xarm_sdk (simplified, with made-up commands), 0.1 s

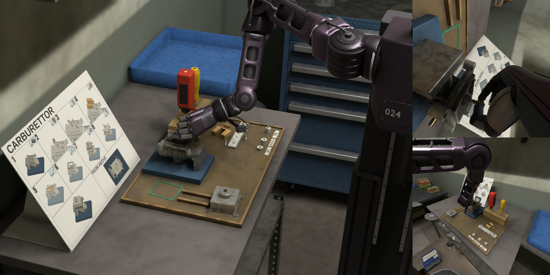R 112 -584 1025, -6 -87 -48, 100 -7 0, 1, tips 15 29 90, 15 46 92, 6 37 57, -8 35 51, -18 34 46. Base. Camera 1548 127 2002, -78 -34 -53, -41 91 1
arm.set_servo_cartesian([112.2, -584.0, 1025.5, -179.8, 61.1, 86.1])
arm.set_gripper_position(5)
arm.move_thumb(15.0, 28.7, 90.2)
arm.move_index(15.5, 46.4, 91.6)
arm.move_middle(5.6, 37.1, 57.0)
arm.move_ring(-7.9, 34.7, 51.0)
arm.move_little(-17.8, 33.8, 46.1)
base.move(0.0, 0.0, 0.0)

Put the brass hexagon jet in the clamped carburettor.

arm.set_servo_cartesian([111.4, -583.4, 1024.9, -179.7, 61.2, 86.1])
arm.set_gripper_position(0)
arm.move_thumb(15.0, 31.2, 89.0)
arm.move_index(15.5, 44.0, 90.5)
arm.move_middle(5.5, 37.3, 57.1)
arm.move_ring(-8.0, 34.8, 50.9)
arm.move_little(-17.6, 33.8, 46.2)
